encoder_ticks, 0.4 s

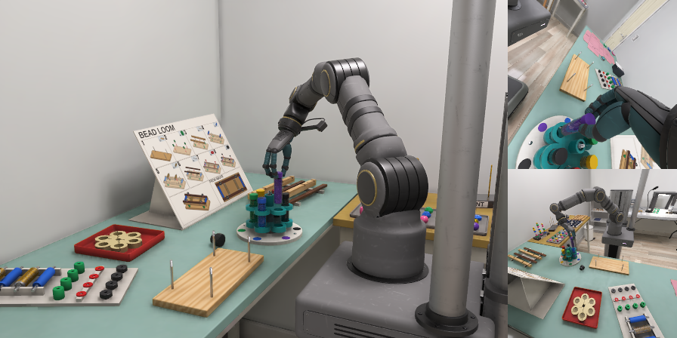R joints 45 40 -9 69 37 93 -127, 404 -282 182, 0 0 -100, 37 93 0, 17, tips 13 24 104, 18 53 105, 4 54 105. Torso joints 538. Base. Camera -102 894 501, 43 -87 -23, -90 -44 -1
2559,2505,1943,2832,2471,3103,607,17,13,24,104,18,53,105,4,54,105,538,0,0,2048

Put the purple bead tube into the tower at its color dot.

2562,2529,1947,2808,2457,3117,582,2,14,33,102,17,47,103,3,50,104,538,0,0,2048
